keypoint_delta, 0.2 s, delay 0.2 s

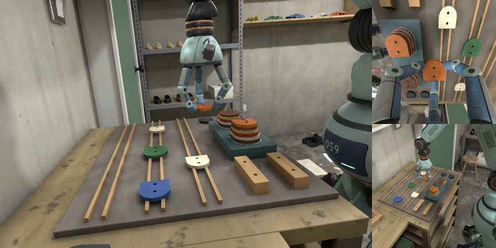R 32 113 545, -1 100 0, -92 0 40, 43, tips 0 -30 147, 26 16 147, -25 14 146. Base. Camera 229, -2 28 96, 100 7 0

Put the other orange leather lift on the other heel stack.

R561502568488500508515500496t500517494i481487491m519489491 B500500500
